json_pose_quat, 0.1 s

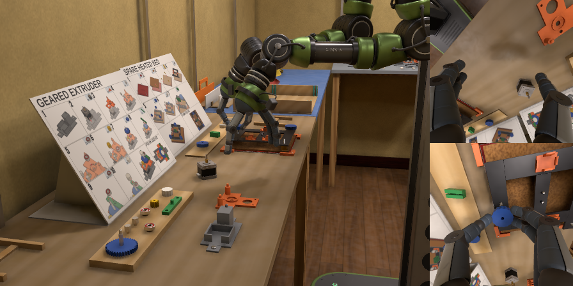R 481 12 65, -3 0 -100, -100 7 3, 30, tips 0 -23 145, 12 23 146, -12 24 147. L 370 328 97, 0 0 -100, 71 71 0, 122, tips 0 70 146, 12 -69 147, -12 -69 147. Base. Camera 146 1482 444, 26 -93 -28, -97 -26 -2
{"right": {"position": [0.481, 0.012, 0.065], "rotation": [0.012, 0.681, -0.732, -0.012], "gripper": 0.030, "thumb": [0.000, -0.023, 0.145], "index": [0.012, 0.023, 0.146], "middle": [-0.012, 0.024, 0.147]}, "left": {"position": [0.370, 0.328, 0.097], "rotation": [0.002, 0.383, 0.924, 0.001], "gripper": 0.122, "thumb": [0.000, 0.070, 0.146], "index": [0.012, -0.069, 0.147], "middle": [-0.012, -0.069, 0.147]}, "base": [0.000, 0.000, 0.000]}

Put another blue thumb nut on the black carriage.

{"right": {"position": [0.481, 0.005, 0.063], "gripper": 0.015, "thumb": [0.000, -0.011, 0.141], "index": [0.012, 0.014, 0.143], "middle": [-0.012, 0.013, 0.144]}, "left": {"gripper": 0.121}}
